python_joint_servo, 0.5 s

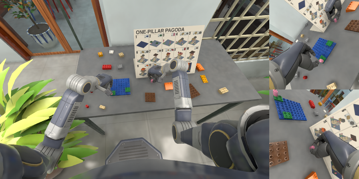R joints 13 21 -6 85 28 -79 -45, 526 -177 24, 0 0 -100, 77 64 0, 2, tips 15 36 124, 16 61 125, 6 44 68, -10 40 59, -21 40 54. L joints 54 25 -77 110 25 -75 3, 457 98 80, 3 -2 -100, -87 49 -4, 11, tips 15 -29 124, 15 -66 126, 6 -43 74, -10 -40 66, -21 -39 59. Torso joints 538. Base. Camera 100 -8 644, 51 -6 -86, -12 -99 0
right.servo_j([0.225, 0.358, -0.112, 1.491, 0.497, -1.382, -0.782])
right.gripper.move(0.002)
right.move_thumb(0.015, 0.036, 0.124)
right.move_index(0.016, 0.061, 0.125)
right.move_middle(0.006, 0.044, 0.068)
right.move_ring(-0.010, 0.040, 0.059)
right.move_little(-0.021, 0.040, 0.054)
left.servo_j([0.951, 0.443, -1.336, 1.924, 0.442, -1.303, 0.047])
left.gripper.move(0.011)
left.move_thumb(0.015, -0.029, 0.124)
left.move_index(0.015, -0.066, 0.126)
left.move_middle(0.006, -0.043, 0.074)
left.move_ring(-0.010, -0.040, 0.066)
left.move_little(-0.021, -0.039, 0.059)
torso.move(0.538)
base.move(0.000, 0.000, 0.000)

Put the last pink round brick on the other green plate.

right.servo_j([0.176, 0.354, -0.139, 1.579, 0.477, -1.434, -0.699])
right.gripper.move(0.000)
right.move_thumb(0.016, 0.051, 0.118)
right.move_index(0.018, 0.047, 0.120)
right.move_middle(0.007, 0.045, 0.062)
right.move_ring(-0.010, 0.042, 0.056)
right.move_little(-0.021, 0.041, 0.051)
left.servo_j([0.534, 0.661, -1.134, 1.630, 0.347, -1.270, 0.433])
left.gripper.move(0.032)
left.move_thumb(0.015, -0.014, 0.125)
left.move_index(0.015, -0.079, 0.126)
left.move_middle(0.006, -0.044, 0.073)
